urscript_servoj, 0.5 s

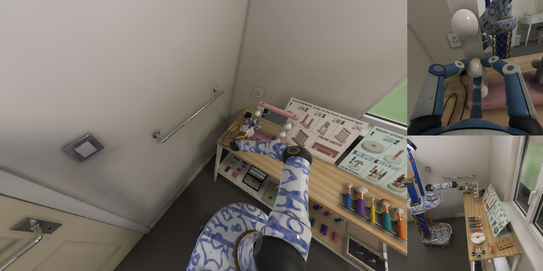R joints 13 85 52 87 6 -86 79, 762 112 158, 96 -28 -2, -22 -72 -66, 27, tips 0 -22 147, 21 8 146, -15 14 146. Torso joints 571. Base. Head 22 50. Camera 12 180 811, 60 24 -77, 38 -93 0
servoj([0.2328, 1.4907, 0.9098, 1.5190, 0.1065, -1.4955, 1.3703])
rq_move(206)
set_thumb([0.000, -0.022, 0.147])
set_index([0.021, 0.008, 0.146])
set_middle([-0.015, 0.014, 0.146])
set_torso([0.571])
set_base([0.000, 0.000, 0.0000])
set_head([0.3847, 0.8710])

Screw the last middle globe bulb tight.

servoj([0.2327, 1.4907, 0.9093, 1.5201, 0.1065, -1.4948, 1.3701])
rq_move(190)
set_thumb([0.000, -0.027, 0.147])
set_index([0.025, 0.011, 0.147])
set_middle([-0.020, 0.017, 0.147])
set_base([0.000, 0.000, -0.0001])
